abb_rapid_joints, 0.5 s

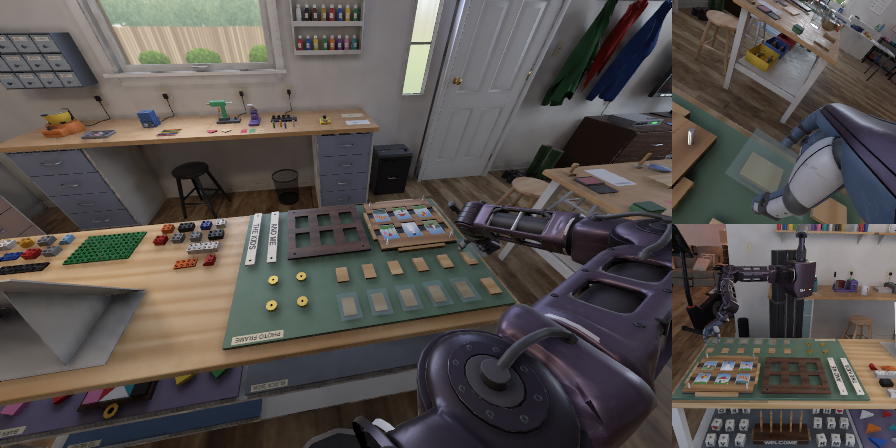R joints 73 108 -101 96 49 -70 131, 216 -663 77, 19 -15 -97, -52 -86 3, 36, tips 13 5 105, 13 70 105, 5 36 58, -9 35 51, -18 34 46. Torso joints 637. Base. Camera 115 -58 567, 59 -48 -65, -63 -77 0
MoveAbsJ [72.8,108.1,-100.5,96.0,48.9,-70.1,130.6], vmax, fine, tool0;
g_MoveTo 35.9;
Set_thumb [13.1,4.9,104.7];
Set_index [12.8,70.3,105.5];
Set_middle [5.1,36.4,57.6];
Set_ring [-8.7,34.8,50.7];
Set_little [-18.0,33.9,46.1];
Set_torso [637.3];
Set_base [0.0,0.0,0.0];

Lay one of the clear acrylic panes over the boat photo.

MoveAbsJ [73.0,85.7,-96.0,66.7,50.9,-69.0,123.1], vmax, fine, tool0;
g_MoveTo 21.3;
Set_thumb [13.5,8.7,104.8];
Set_index [13.2,67.0,105.4];
Set_middle [5.1,36.4,57.7];
Set_ring [-8.4,34.5,51.1];
Set_little [-17.5,33.3,46.6];
Set_base [0.0,-0.1,0.0];
